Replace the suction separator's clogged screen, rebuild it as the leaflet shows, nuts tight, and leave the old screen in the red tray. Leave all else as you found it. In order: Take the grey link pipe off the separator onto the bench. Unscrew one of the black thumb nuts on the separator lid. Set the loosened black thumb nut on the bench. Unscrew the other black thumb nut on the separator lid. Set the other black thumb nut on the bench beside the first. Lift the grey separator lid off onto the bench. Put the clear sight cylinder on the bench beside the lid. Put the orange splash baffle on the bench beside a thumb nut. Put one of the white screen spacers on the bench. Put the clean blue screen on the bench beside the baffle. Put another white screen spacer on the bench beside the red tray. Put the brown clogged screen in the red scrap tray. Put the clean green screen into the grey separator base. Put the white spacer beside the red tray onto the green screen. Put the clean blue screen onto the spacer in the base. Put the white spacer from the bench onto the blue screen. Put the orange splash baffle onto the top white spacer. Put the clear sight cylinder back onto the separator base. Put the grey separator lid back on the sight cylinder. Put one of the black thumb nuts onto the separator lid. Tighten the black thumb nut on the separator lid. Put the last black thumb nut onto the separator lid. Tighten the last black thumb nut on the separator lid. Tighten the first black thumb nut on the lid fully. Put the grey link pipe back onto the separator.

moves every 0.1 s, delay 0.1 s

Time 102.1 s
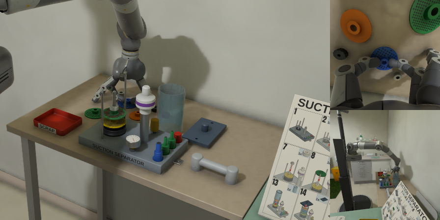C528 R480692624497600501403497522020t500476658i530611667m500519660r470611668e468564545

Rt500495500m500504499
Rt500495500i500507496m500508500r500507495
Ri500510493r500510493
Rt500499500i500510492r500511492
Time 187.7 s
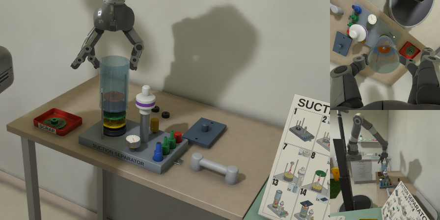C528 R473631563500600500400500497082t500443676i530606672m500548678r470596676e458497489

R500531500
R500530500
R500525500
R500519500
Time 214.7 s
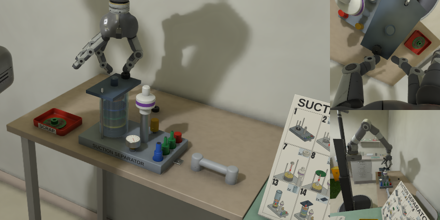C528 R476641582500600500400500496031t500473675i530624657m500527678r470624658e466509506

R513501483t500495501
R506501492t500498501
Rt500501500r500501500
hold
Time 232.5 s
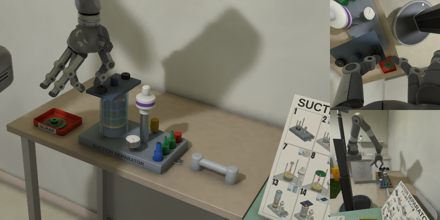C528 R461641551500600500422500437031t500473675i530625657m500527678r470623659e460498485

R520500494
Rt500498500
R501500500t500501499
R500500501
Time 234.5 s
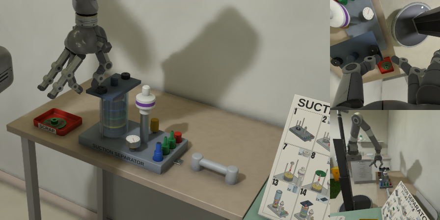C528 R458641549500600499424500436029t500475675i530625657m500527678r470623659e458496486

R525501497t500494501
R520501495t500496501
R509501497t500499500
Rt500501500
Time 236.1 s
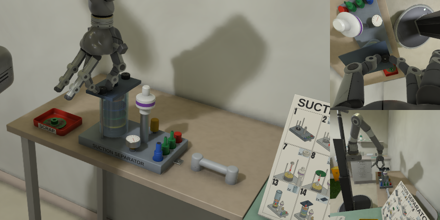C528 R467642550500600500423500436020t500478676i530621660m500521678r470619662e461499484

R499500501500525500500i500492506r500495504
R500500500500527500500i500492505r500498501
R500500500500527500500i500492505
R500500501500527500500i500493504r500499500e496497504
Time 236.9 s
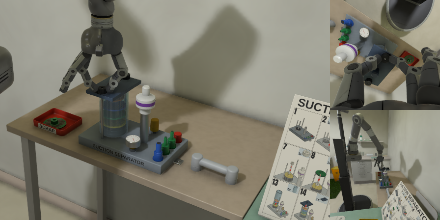C528 R467642550500600500400500505019t500478675i530602673m500520678r470606672e457496489

R500500501500527500500r500502499
R500499501500527500500i500498501r500501499
R500499501500527500500i500498501e496497505
R501500500500527500500i500498501r500501499
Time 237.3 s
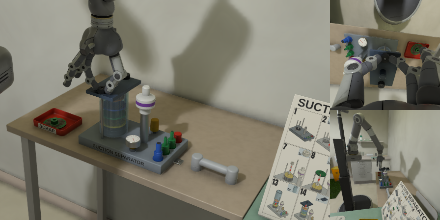C528 R467642550500600500411500546019t500478675i530598675m500520678r470605672e454494492

R501500500500527500500r500498501
R500499500500527499500
R500499500500527499500
R501499500500527500500i500499500r500497501
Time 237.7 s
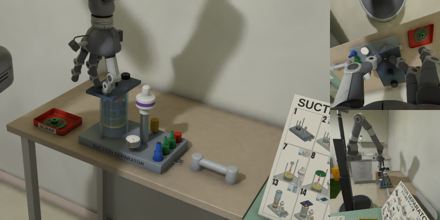C528 R467642550500600500437500578019t500478675i530597676m500520678r470603673e451492495

R501499500500527500500
R501499500500527500500i500499500r500497501
R501499500500521500500i500499500r500496502
R501499500500510500500
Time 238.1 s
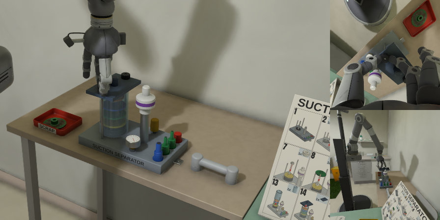C528 R467642550500600500474500597018t500478675i530596676m500520678r470600674e449491498

Rm500462480r500496502
hold
hold
Rt500513495m500479492
Rt500501500m500499500r500501500
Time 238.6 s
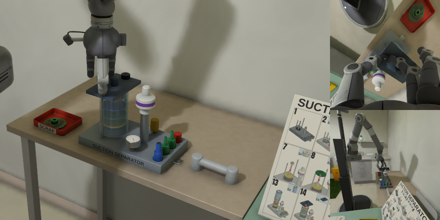C528 R467642550500600500483500598018t500478675i530595676m500520678r470595676e448491498

Rt500498500m500501500
Rt500498500m500502500
R500500500t500497499m500503499
Rt500495500i500509496m500505500r500508495
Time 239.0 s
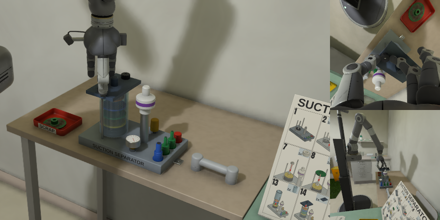C528 R467642550500600500483500599024t500475676i530595676m500523678r470597676e448491498

Rt500495500i500517491r500518489
Ri500517490r500520487
Ri500516489r500516489
Ri500514489r500512491
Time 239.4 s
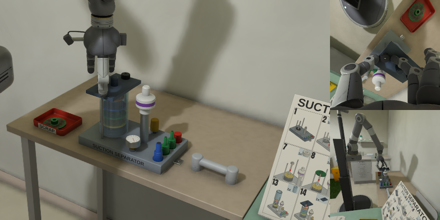C528 R467642550500600500483500599033t500471676i530610668m500527678r470614666e448491498

R500497500r500508493
R500491500i500507495r500505496
R500486500500498500500
R500484500500496500500i500502499e493494489
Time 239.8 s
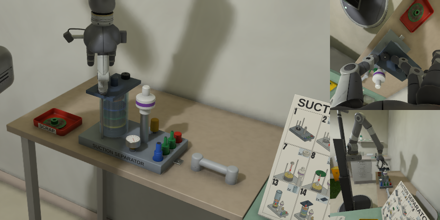C528 R467639550500600500482500598034t500470676i530624658m500527678r470624658e447490497

R501486501500493500500
R502490503500491500500
R503494505500490500500
R503495506500490500500
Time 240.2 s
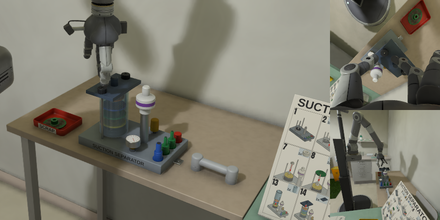C528 R468634551500600500471500596034t500470676i530624658m500527678r470624657e444488493

R504495507500489500500
R505496509500487500500r500500499
R506497511500485500500
R507497512500483500500r500501499
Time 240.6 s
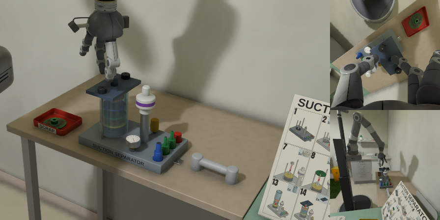C528 R469632554500600500454500589034t500470676i530624658m500527678r470623659e446488493

R507498512500482500500i500501499r500503497
R508499513500482500500r500503497
R508500513500482500500r500505496
R508500514500482500500r500503497
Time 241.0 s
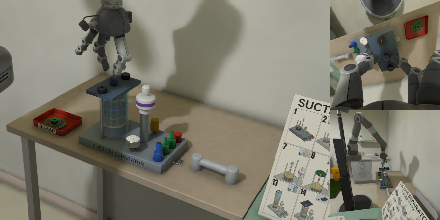C528 R473631560500600500431500572034t500470676i530624658m500527678r470620661e450491494

R507501513500482500500
R507501513500482500500r500504496
R507501513500482499500r500503497e513511502
R507502513500483499500e513511502
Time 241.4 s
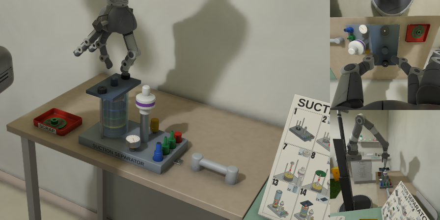C528 R476631566500600500413500550034t500470676i530623658m500527678r470620661e455496495

R508503512500483500500e511511504
R507503513500482500500r500503497
R506504512500483500500
R506504511500484500500r500503497
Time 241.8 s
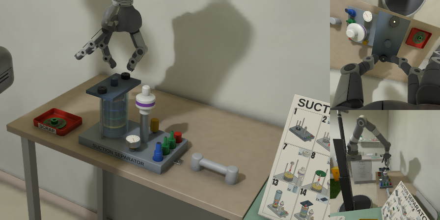C528 R479633572500600499403500525034t500470676i530623658m500527678r470619662e461501497

R506505510501486500500r500503497
R504505507501488500500r500503497
R503505505500490500500r500503497
R502506504500492500500r500504496
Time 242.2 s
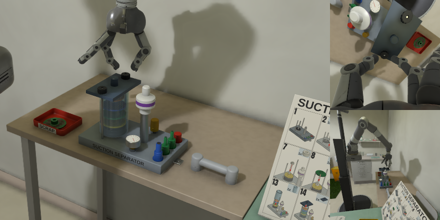C528 R481635576500600500400500504034t500470676i530623658m500527678r470616664e464505499

R501510502500494499500
R501514501r500506495
R500514500
R500509500
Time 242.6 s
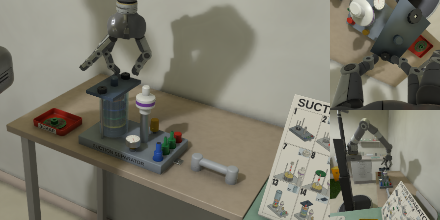C528 R481640577500600500400500496034t500470676i530623658m500527678r470616664e466508501

R500505500r500505496
Rr500505496
Rr500505496
Rm500501500r500504496
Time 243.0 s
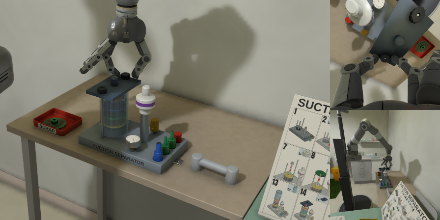C528 R481642577500600500400500497034t500470676i530623658m500527678r470621660e467509502

Rr500503497
Rt500508500m500492500
Rt500512500m500488500
Rt500512500
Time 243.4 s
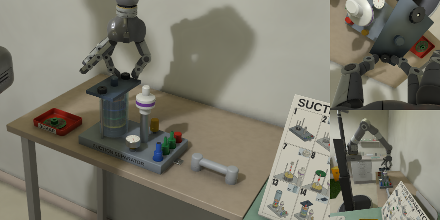C528 R481642577500600500400500497028t500473676i530623658m500524678r470624657e467509502

Rt500504498i500501499m500493497r500499501
Rt500512494i500498502m500479490r500494505
Rt500521489i500494505m500465481r500493506
R500500500500506500500t500523489i500491507m500463480r500492506
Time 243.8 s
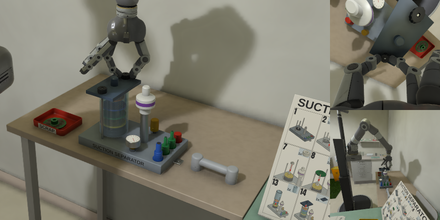C528 R481642577500600500400500497019t500478675i530622660m500520677r470621660e467509502

R500499500500518500500t500524489i500491507m500462480r500492506
R500499500500525500500i500494505r500492506
R500499500500527500500i500497502r500492505e497497502
R500499500501528500500m500463481r500492505
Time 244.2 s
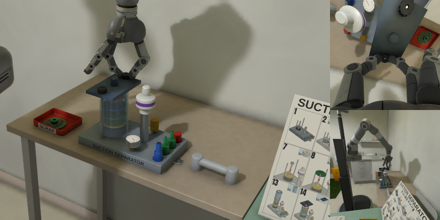C528 R481642577500600500403500525018t500479675i530610669m500519677r470612667e466508504

R500499500500528500500i500498501r500492505
R500499500500528500500i500497502r500492505
R500499500500528500500i500497502r500492505
R500499500500528500500i500497502r500493503
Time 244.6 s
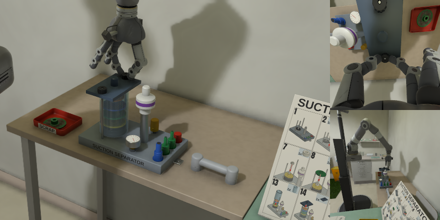C528 R481642577500600500426500567018t500479675i530607671m500519677r470601674e463506506

R500499500500528500500
R500499500500528500500
R500499500500528500500r500498501
R500499500500523500500e496497503
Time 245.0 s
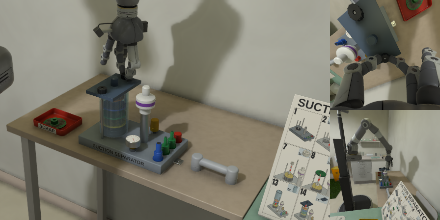C528 R481642577500600500456500590018t500479675i530605672m500519677r470596675e461505508

R500499500500516500500
R500499500500511500500
R500499500500510500500
R500499500500510500500
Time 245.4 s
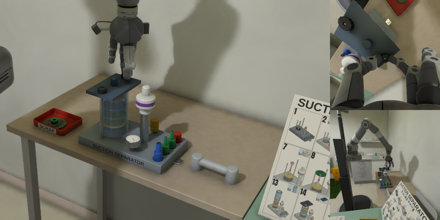C528 R481642576500600500478500597018t500479675i530605672m500519677r470595676e460504510

R500499500500510499500
R500499500500510499500
R500499500500510500500
R500499500500510500500
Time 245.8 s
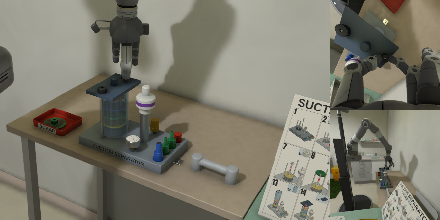C528 R481642576500600500492500600018t500479675i530605672m500519677r470595676e458503511

R500499500500510500500
R500499500500510500500
R500499500500510500500
R500499500500510500500
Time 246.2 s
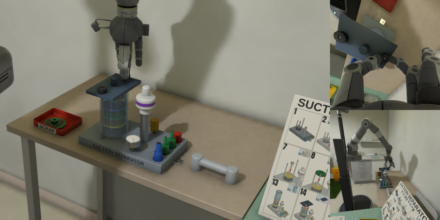C528 R481642576500600500506500600018t500479675i530605672m500519677r470595676e457503512

R500499500500510500500
R500499500500510500500
R500499500500510500500
R500499500500510500500
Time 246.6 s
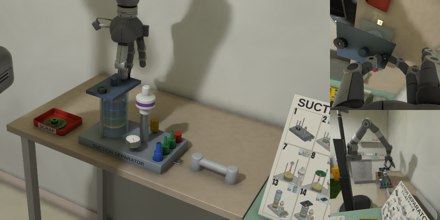C528 R481642576500600500520500598017t500479675i530605672m500519677r470595676e456502513

R500499500500510500500e499499500
R500499500500515500500
R500499500500523499500
R500499500500523499500
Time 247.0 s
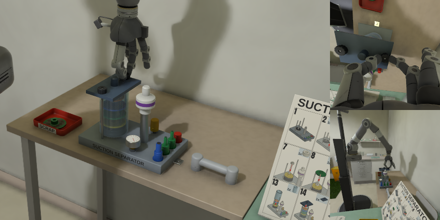C528 R481642576500600500539500592017t500479675i530605672m500519677r470595676e456502513

R500500500500495500500
hold
R500500500
hold
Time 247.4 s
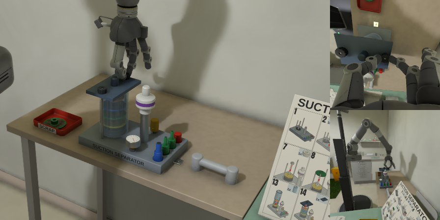C528 R481642576500600500539500592018t500479675i530605672m500519677r470595676e455501514

hold
Rt500518493m500471487
Rt500506498m500490497
Rt500499500m500501500
Rt500498500m500502500
Rt500497500m500503500
Rt500496500m500503500
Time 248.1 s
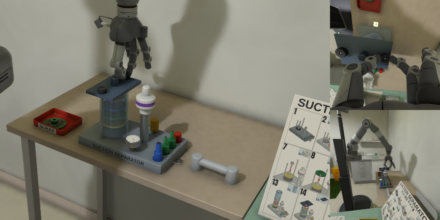C528 R481642576500600500539500592023t500476675i530605672m500522678r470595676e455501514

Rt500494500i500510493m500505500r500514492
Rt500493501i500515489r500520489
Rt500494501i500514489r500522486
Rt500495501i500510492r500517488
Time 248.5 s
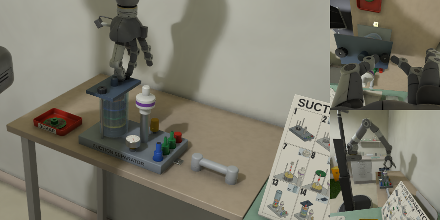C528 R481642577500600500539500592032t500471675i530615665m500527678r470610668e455501514

R500499500t500495501i500507494r500511492
R500495500i500505496
R500489500t500500501r500502498
R500482500t500502500r500501499
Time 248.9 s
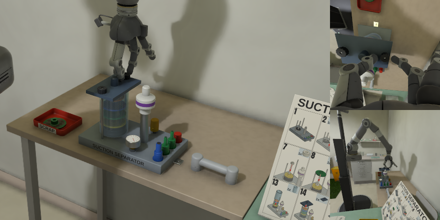C528 R481641577500600500539500592037t500467676i530624658m500527678r470623658e454501514

R500479500t500503500r500503497
R500483500
R500489500
R500495500
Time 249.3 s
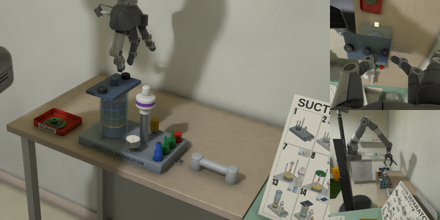C528 R481633576500600500539500592035t500469676i530624657m500527678r470622659e451497511

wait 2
Rm500501501
Rt500492503i500496504m500509503r500499501
Rt500471506i500486510m500524504r500490507
Rt500451503i500476516m500547503r500478514
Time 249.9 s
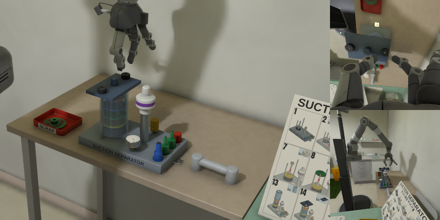C528 R481632576500600500539500592043t500466678i530622659m500532680r470621660e450496510

Rt500447497i500475515m500549499r500472516
Rt500461494i500479511m500535496r500479511
Rt500479495m500521495r500488506
Rt500490497m500510497
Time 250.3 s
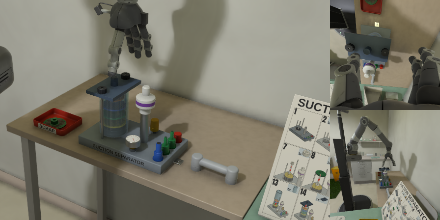C528 R481632576500600500539500592147t500413678i530594676m500583680r470594677e451496510

hold
R500499500t500498499
R500495500
R500490500t500504500i500495500m500496500r500495500
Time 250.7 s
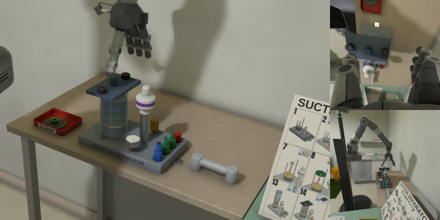C528 R481632576500600500539500592153t500408676i530591678m500590678r470591678e450496510

R502487498t500512500i500487500m500488500r500488500
R505487495i500488500r500489500
R511490491500501500500t500509499i500489499m500490499r500489499
R516493486t500507499i500489500m500489500r500489500
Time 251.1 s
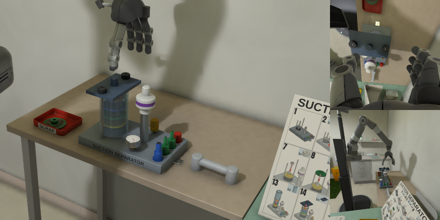C528 R483627575500600500539500592137t500419677i530578678m500578678r470579679e449494508

R520497482501501500500t500506499i500488500m500489500r500489500e507500486
R523500480t500507500i500487500m500488500r500488500e509502485
R524503478t500507500i500488500m500489500r500489500
R524505479500501500500t500508500i500488500m500489500r500489500
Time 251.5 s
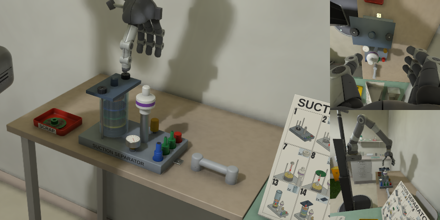C528 R493626567500600501540499591116t500426676i530563678m500565678r470565678e451494503

R523507480t500509500i500488500m500488500r500488500
R523508479500501500500t500510500i500488500m500488500r500488500
R523509479501501499500t500510500i500488500m500488500r500488500
R523510479t500511500i500488500m500488500r500488500
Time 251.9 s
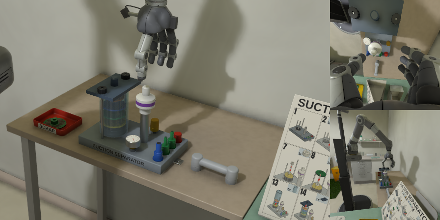C528 R503629558500600501542499591093t500435676i530549678m500551678r470551678e455496499

R522511480500501500500t500511500i500488500m500488500r500488500
R523512481500501500500t500511500i500495500m500488500r500488500
R522513481t500510500i500495500m500495500r500495500
R522514481501501499500t500511500i500496500m500495500r500496500
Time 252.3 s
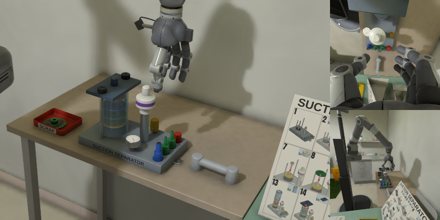C528 R514634550500600502543498590067t500447676i530538678m500537678r470537678e461500495

R521515482t500512500r500498500
R520516482t500512500m500498500e514513490
R520517482500501499500t500506498i500496499m500496499r500495499e514514490
R520518482t500503500i500499500m500499500r500499500
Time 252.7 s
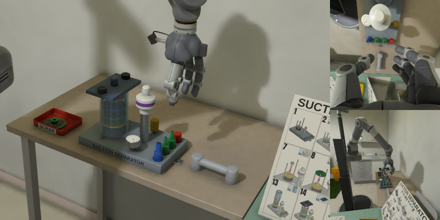C528 R523641542500600503544497590052t500460676i530535678m500534678r470535678e467506491

R519519483501501499500t500506499i500498500m500498500r500497500
R518521484t500513498i500495499m500495499r500495499
R516522485t500502500i500501500m500501500r500501500
R516523486500501499500
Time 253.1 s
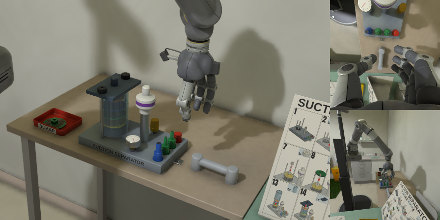C528 R532650535501600504545496589040t500468675i530531677m500531678r470530678e473513488

R514525487
R513526488501501499500
R511528491
R508529492
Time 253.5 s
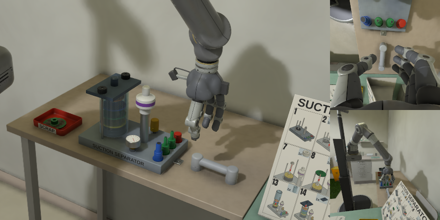C528 R539661530502600504546495589046t500465676i530534678m500534678r470533678e479522487

R506528495500501499500
R503525497
R501518499
R501511499501500500500
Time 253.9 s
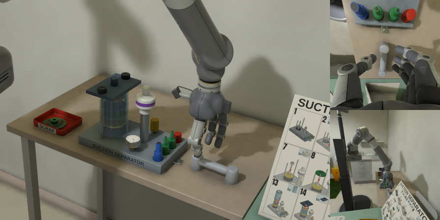C528 R541673528502600504547495588046t500464676i530534678m500534678r470534678e484531487

R501505499
R500502499
hold
hold
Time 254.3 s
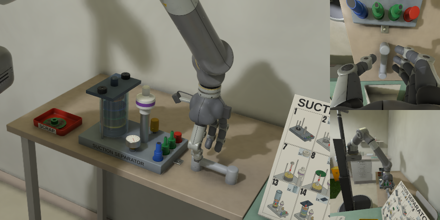C528 R541676527502600505547494588046t500464676i530534678m500534678r470534678e485533487

hold
hold
R500504500
R501508501
R501511501
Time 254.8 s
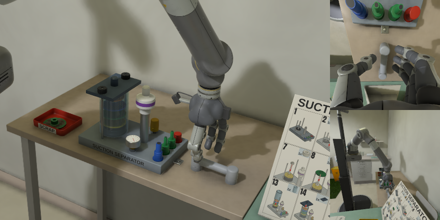C528 R541677528502600505547494588046t500464676i530534678m500534678r470534678e485533487

R500513500
R500513499
R500512500500500499500
R500509500
